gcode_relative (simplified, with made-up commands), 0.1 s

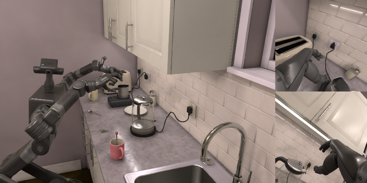R 502 -222 356, 82 26 -51, 48 16 86, 60, tips 15 9 124, 24 84 126, 6 84 125, -10 40 66, -22 39 60. L 505 464 215, 72 -35 -60, -45 -89 -3, 62, tips 15 -8 124, 24 -85 126, 6 -85 126, -10 -40 66, -22 -39 59. Base. Camera 535 -1591 800, 6 94 -33, 100 -6 0

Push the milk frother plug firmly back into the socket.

T1 G91 G1 X0.4 Y-0.1 Z-0.2 A0.0 B0.0 C0.0 S60.5
T2 G91 G1 X18.7 Y6.6 Z-3.3 A-0.1 B-0.3 C3.7 S61.7
